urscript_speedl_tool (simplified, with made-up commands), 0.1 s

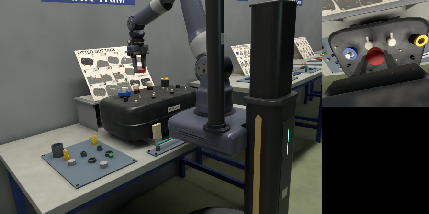R -118 143 1287, -1 100 0, 64 1 77, 49. Base. Camera 447, -2 26 96, 100 7 0

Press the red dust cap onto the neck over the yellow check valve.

speedl(in_tool([-0.022, 0.232, -0.009, -0.02, 0.01, 0.19]), a=5)
rq_move(165)
set_base([0.000, 0.000, 0.00])
